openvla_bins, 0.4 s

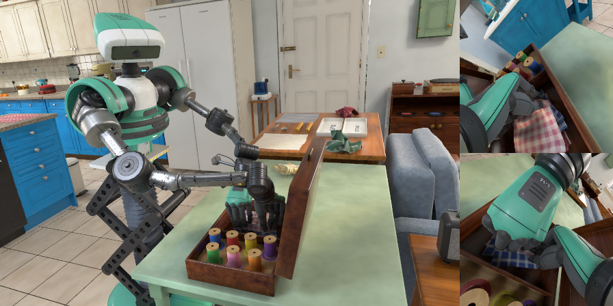R 105 212 945, 8 95 31, 35 -32 88, 1, tips 15 36 125, 22 51 126, 3 52 126, -13 47 122, -27 49 109. L 22 214 978, 10 95 31, 35 -33 88, 0, tips 15 -37 126, 21 -50 126, 3 -48 126, -13 -47 122, -28 -49 109. Base. Camera 564, -9 -94 -32

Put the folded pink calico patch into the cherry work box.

127 131 127 128 128 128 0 128 128 128 128 128 128 128 128 128 128 128 128 128 128 128 127 131 127 128 128 128 0 128 128 128 128 128 128 128 128 128 128 128 128 128 128 128 128 128 128
